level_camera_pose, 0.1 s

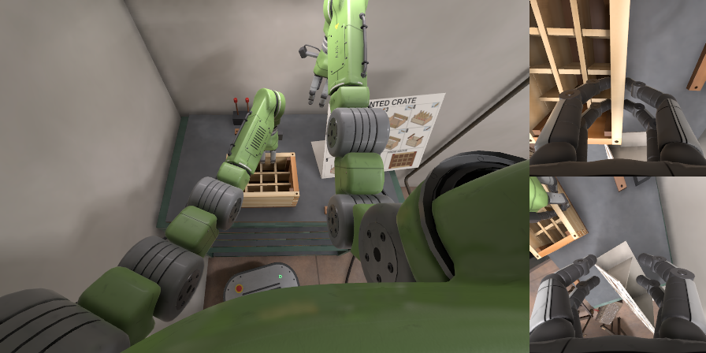R 182 489 568, 0 100 0, 38 0 92, 58, tips 18 -37 147, 18 37 147, -18 37 147, -18 -37 146. L 10 678 452, -1 100 -1, -2 1 100, 12, tips 18 14 146, 18 -14 146, -18 -14 146, -18 14 146. Base. Head -15 62. Camera 793, 0 88 47, 100 0 0
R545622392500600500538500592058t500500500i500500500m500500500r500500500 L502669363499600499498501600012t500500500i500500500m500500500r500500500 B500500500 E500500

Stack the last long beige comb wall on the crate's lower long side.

Rm500501500 L502669363499600499498501600014t500502500i500499500m500499500r500502500 E499500
